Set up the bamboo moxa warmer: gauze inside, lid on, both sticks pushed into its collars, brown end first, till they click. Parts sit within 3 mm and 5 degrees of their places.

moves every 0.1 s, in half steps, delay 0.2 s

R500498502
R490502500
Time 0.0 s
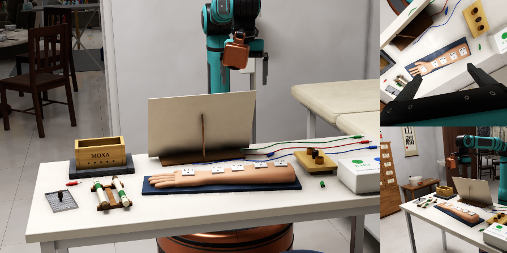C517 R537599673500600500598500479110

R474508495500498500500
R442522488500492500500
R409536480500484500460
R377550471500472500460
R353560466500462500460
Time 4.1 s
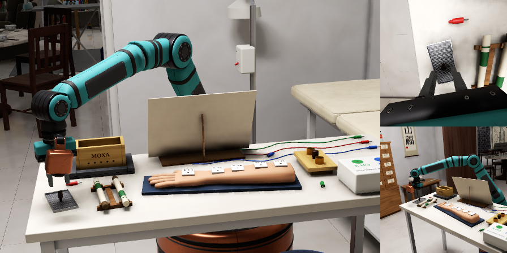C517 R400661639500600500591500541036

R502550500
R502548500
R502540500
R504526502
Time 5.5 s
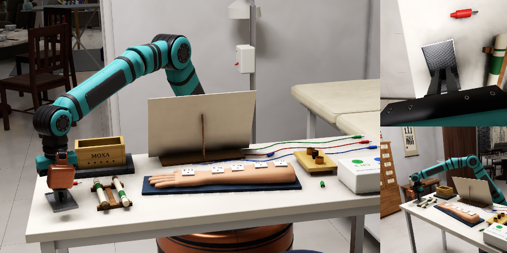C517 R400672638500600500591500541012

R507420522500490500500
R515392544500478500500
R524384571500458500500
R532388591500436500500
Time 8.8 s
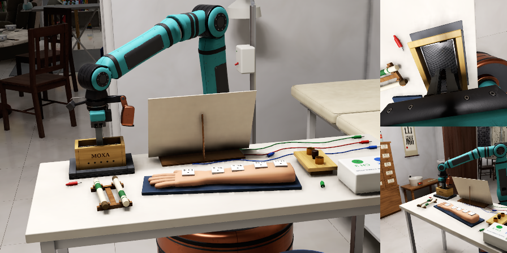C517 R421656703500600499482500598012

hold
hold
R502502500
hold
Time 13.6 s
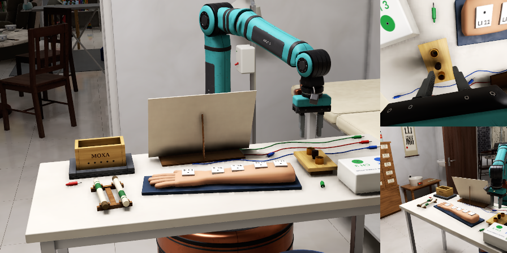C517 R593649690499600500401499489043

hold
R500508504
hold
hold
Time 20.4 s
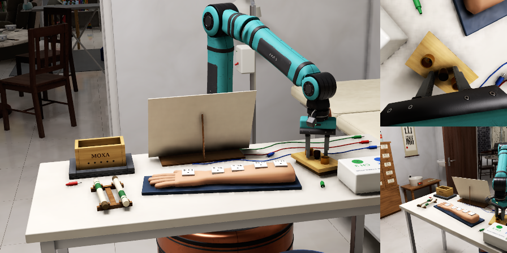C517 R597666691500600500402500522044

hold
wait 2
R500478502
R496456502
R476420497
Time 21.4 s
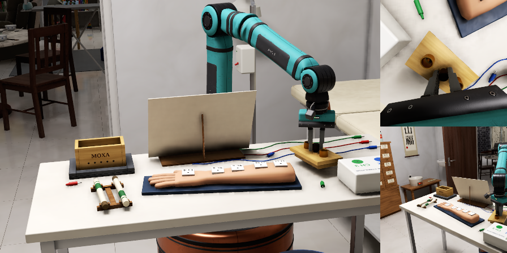C517 R595658690500600500402500522021

R347384472
R339390472
R333396474
R329400475
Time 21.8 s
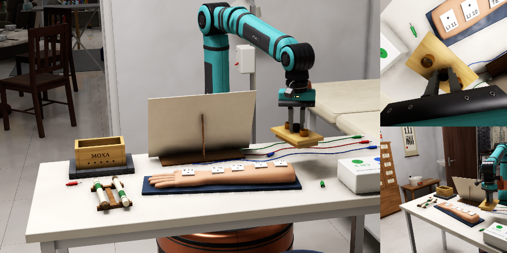C517 R577639687501600500402501522021

R327402477
R325408477500506502500
R322410479500514502500
R320414481500534502500
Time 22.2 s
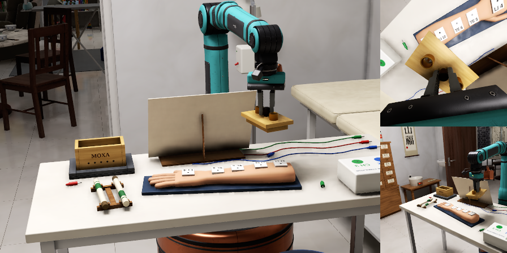C517 R552624682501600500402501522021

R320418485500554502500
R318422489500572502500
R316426493500584502500
R314432497500590502500
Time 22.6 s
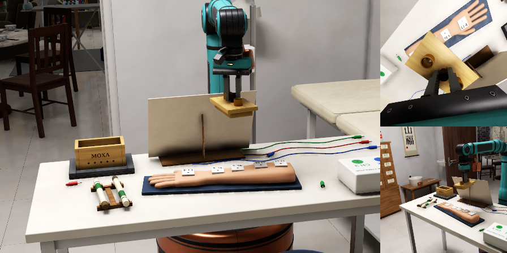C517 R526611679501600500406501534021

R312438503500592502500
R310446507500592502500
R308454515502592502500
R307466523502592502500
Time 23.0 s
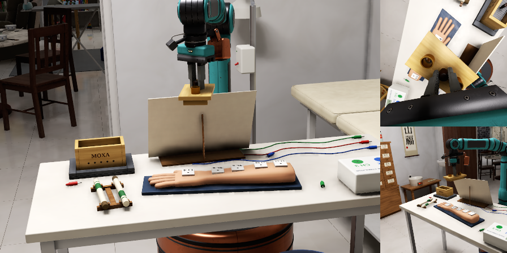C517 R499601678501600500429501571021

R307478531502592502500
R309498541500594502500
R313516551500594502500
R322542561500592502500
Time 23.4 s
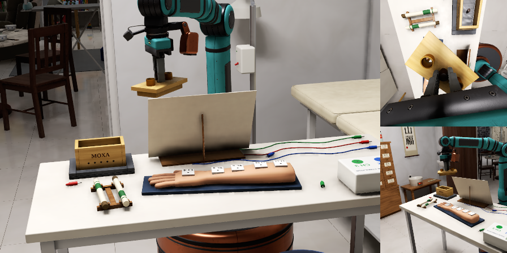C517 R474596680501600500463500593021

R334566570500588502500
R350592574502576502500
R368616577502562502500
R392638571502540502500
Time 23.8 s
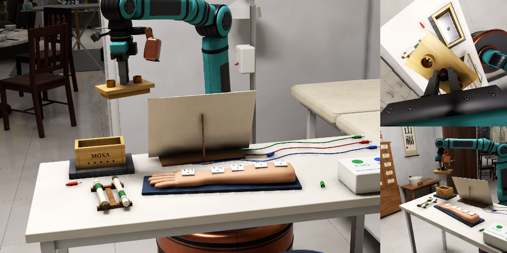C517 R447598687501600500510500599021

R414652564
R441648550
R463634537
R481606522
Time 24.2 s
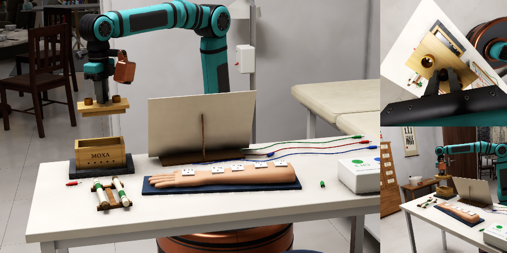C517 R425618698501600500541500591021

R492574512
R498542506
hold
R502506502
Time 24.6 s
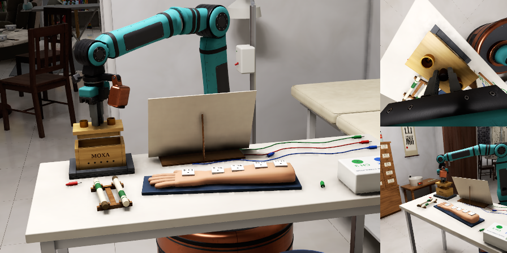C517 R420637703501600500542500591021

hold
hold
hold
hold
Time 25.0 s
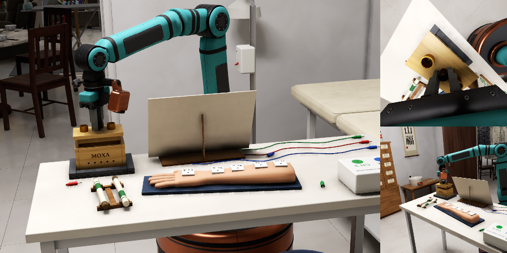C517 R420640703501600500542500591021

hold
R504496500
R506496500
hold
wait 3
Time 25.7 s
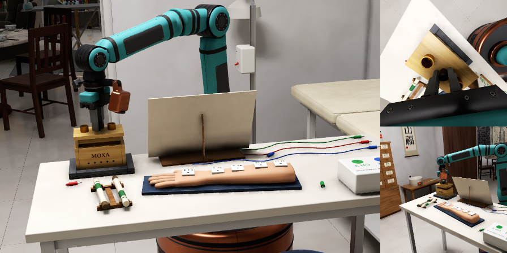C517 R421640703501600500542500591021

R504502502
R504510500498500500500
R504516500
R502520500
R502522502
R502522502
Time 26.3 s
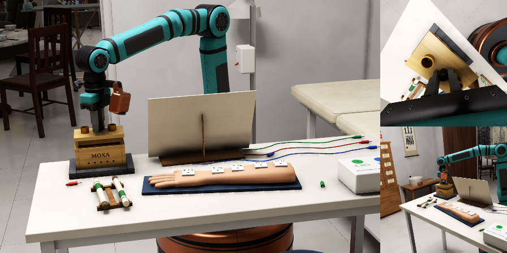C517 R421641702501600500542500591021

R502522502
R502520502
hold
R502506502
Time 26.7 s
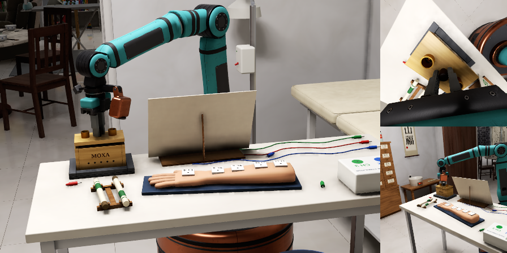C517 R421645702501600499542500591021

hold
hold
R502500502500500500519
hold
hold
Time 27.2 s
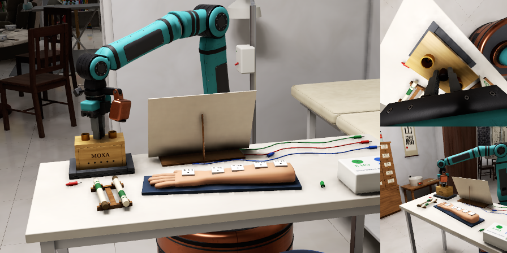C517 R421647703501600499542500591021

hold
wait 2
R502480500
R502462498
R502444488
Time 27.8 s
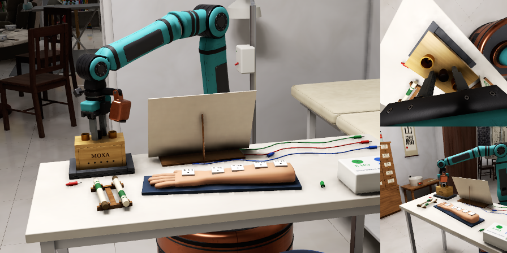C517 R421647703501600500542500591040

R505438472500502500500
R506442434496512494500
R509450394492526488490
R512474356487548476500
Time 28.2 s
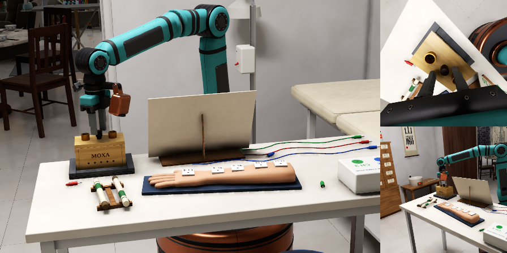C517 R421641701501600499542500591040

R516502332481568465500
R519532320477582459500
R519554320475590457500
R519576328475592455500
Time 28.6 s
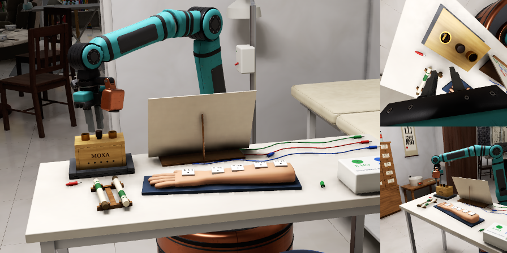C517 R422636683509599494559500581030

R520590340477588457500
R518596368483570464500
R517592400487550476500
R514576438492528486500
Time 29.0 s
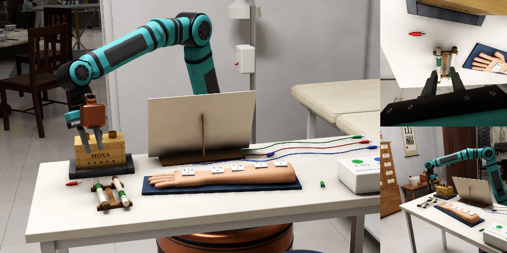C517 R425646657524594474588491547030

R511558466
R508536486
hold
hold
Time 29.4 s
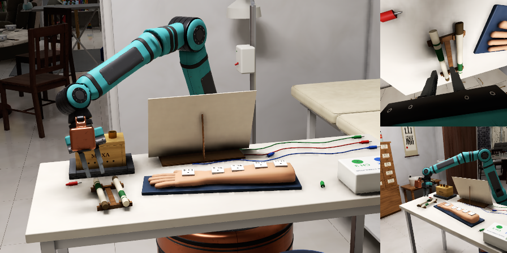C517 R427658644527589465594483528030

hold
hold
R504510502
R506524502
R508540502
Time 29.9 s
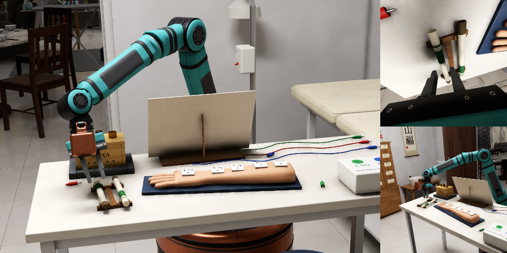C517 R427661643527589464594483528030

R510550504
R510548504
R508538504
R506524502
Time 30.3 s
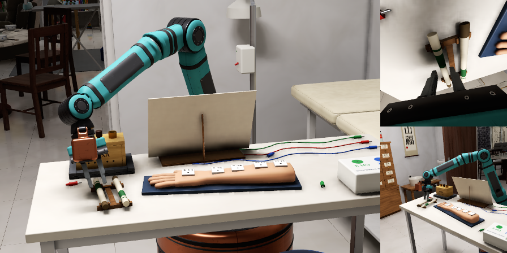C517 R428666644527589464594483528030

hold
hold
R502498502500500500470
hold
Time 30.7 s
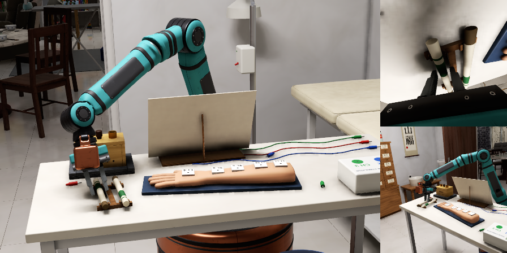C517 R429671644527589464594483528030

hold
hold
hold
hold
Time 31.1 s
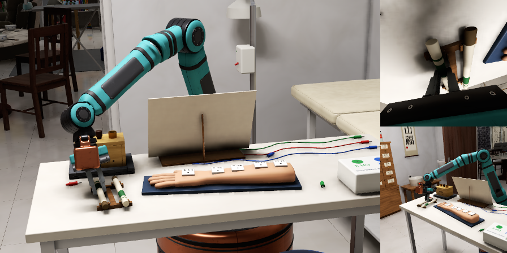C517 R429671644527589464594482528016

R502488500
R502476502
R502458504
R500442508500498502500
R495422522508492510500
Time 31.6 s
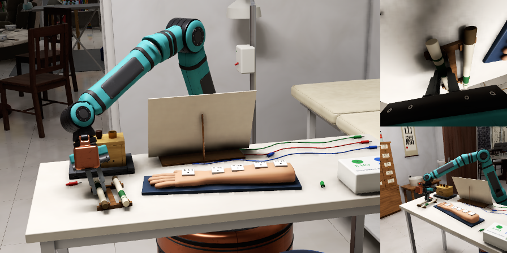C517 R429670644527589464594482528016

R491406536520482519500
R487402548533472531500
R483408554545464539500
R481416556551462547500
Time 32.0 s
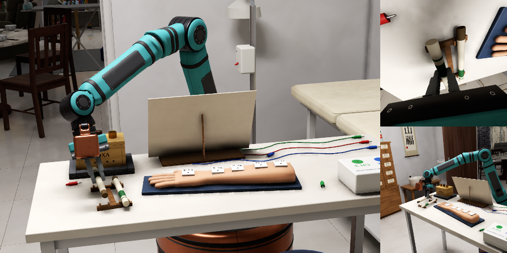C517 R428661646525591467594485530016

R478420559555462551500
R476420563559464554500
R474418567561466554500
R472416571563468554500
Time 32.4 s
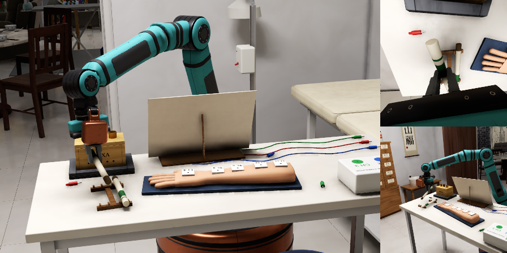C517 R425648654508599493589496545016

R470414575563470552500
R470410583565472552500
R468408591565476552500
R467406601567478554500
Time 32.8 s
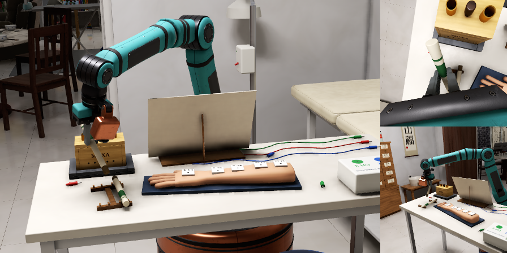C517 R421637664480595522580503560016

R465404609567480554500
R465406619565484556500
R465408623559488556500
R467422619545492545500
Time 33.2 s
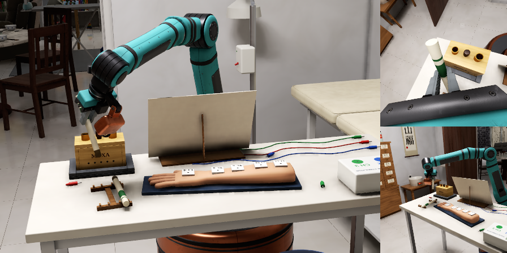C517 R415624678453575547571501570016

R473438607529494533500
R482466580518498518500
R489490550
R497504526504500504500
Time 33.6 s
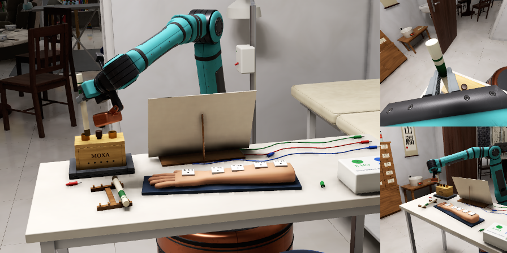C517 R410611696435547560568500574016

R500504510
hold
hold
hold
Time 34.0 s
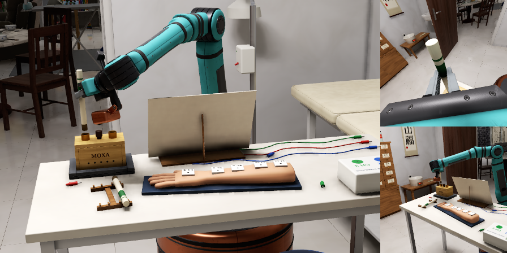C517 R408611702433542561567500574016

R502506502
R502514502
R502522502
R502524502
R502530502
